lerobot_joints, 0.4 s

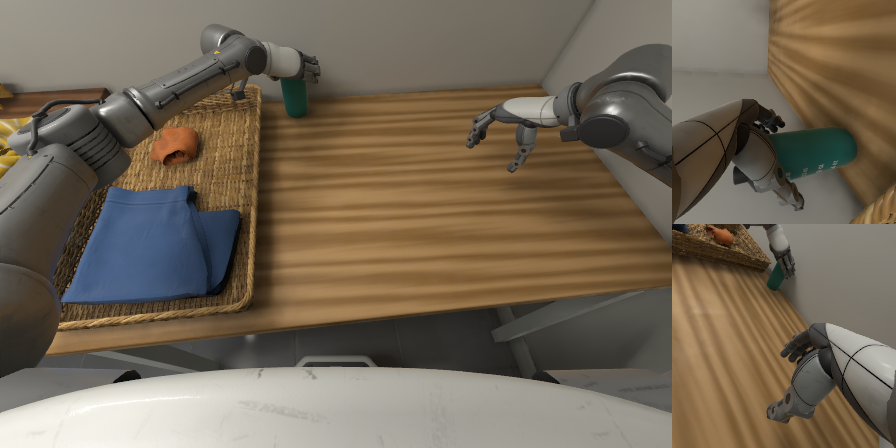R joints 24 70 -21 127 68 -66 15, 567 -326 924, 0 0 -100, 81 58 0, 77, tips 11 4 134, 25 97 136, 6 98 135, -11 98 131. L joints 63 36 -56 70 77 -33 -69, 884 119 896, 74 0 -67, 0 100 0, 104, tips 9 10 133, 25 -112 135, 6 -113 135, -12 -113 131. Torso joints 677. Base. Head 0 58. Camera 125 -1 1361, 52 0 -85, 0 -100 0
{"right_j1.pos": 24.0, "right_j2.pos": 70.2, "right_j3.pos": -21.2, "right_j4.pos": 126.7, "right_j5.pos": 68.3, "right_j6.pos": -66.1, "right_j7.pos": 15.1, "right_grip.pos": 75, "right_thumb_x.pos": 11.0, "right_thumb_y.pos": 4.0, "right_thumb_z.pos": 133.8, "right_index_x.pos": 24.9, "right_index_y.pos": 97.4, "right_index_z.pos": 135.6, "right_middle_x.pos": 6.3, "right_middle_y.pos": 97.9, "right_middle_z.pos": 135.0, "right_ring_x.pos": -11.4, "right_ring_y.pos": 98.3, "right_ring_z.pos": 131.2, "left_j1.pos": 63.4, "left_j2.pos": 36.2, "left_j3.pos": -56.5, "left_j4.pos": 70.0, "left_j5.pos": 76.8, "left_j6.pos": -32.7, "left_j7.pos": -69.0, "left_grip.pos": 100, "left_thumb_x.pos": 8.8, "left_thumb_y.pos": 10.0, "left_thumb_z.pos": 132.8, "left_index_x.pos": 25.2, "left_index_y.pos": -111.8, "left_index_z.pos": 134.6, "left_middle_x.pos": 6.5, "left_middle_y.pos": -112.6, "left_middle_z.pos": 135.1, "left_ring_x.pos": -11.6, "left_ring_y.pos": -112.9, "left_ring_z.pos": 131.4, "t1.pos": 677.1, "forward.pos": 0.0, "left.pos": 0.0, "turn_left.pos": 0.0, "pan.pos": 0.1, "tilt.pos": 58.1}

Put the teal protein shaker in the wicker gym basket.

{"right_j1.pos": 24.0, "right_j2.pos": 70.2, "right_j3.pos": -21.2, "right_j4.pos": 126.7, "right_j5.pos": 68.4, "right_j6.pos": -66.1, "right_j7.pos": 15.1, "right_grip.pos": 75, "right_thumb_x.pos": 10.9, "right_thumb_y.pos": 4.8, "right_thumb_z.pos": 133.8, "right_index_x.pos": 24.9, "right_index_y.pos": 97.5, "right_index_z.pos": 135.6, "right_middle_x.pos": 6.1, "right_middle_y.pos": 97.1, "right_middle_z.pos": 135.4, "right_ring_x.pos": -11.3, "right_ring_y.pos": 98.4, "right_ring_z.pos": 131.1, "left_j1.pos": 63.6, "left_j2.pos": 36.0, "left_j3.pos": -56.5, "left_j4.pos": 69.5, "left_j5.pos": 77.0, "left_j6.pos": -32.7, "left_j7.pos": -69.3, "left_grip.pos": 94, "left_thumb_x.pos": 9.8, "left_thumb_y.pos": 3.5, "left_thumb_z.pos": 133.8, "left_index_x.pos": 25.2, "left_index_y.pos": -105.3, "left_index_z.pos": 135.6, "left_middle_x.pos": 6.5, "left_middle_y.pos": -108.5, "left_middle_z.pos": 135.1, "left_ring_x.pos": -11.5, "left_ring_y.pos": -109.4, "left_ring_z.pos": 131.4, "t1.pos": 677.1, "forward.pos": 0.0, "left.pos": 0.1, "turn_left.pos": 0.0, "pan.pos": 0.1, "tilt.pos": 58.0}
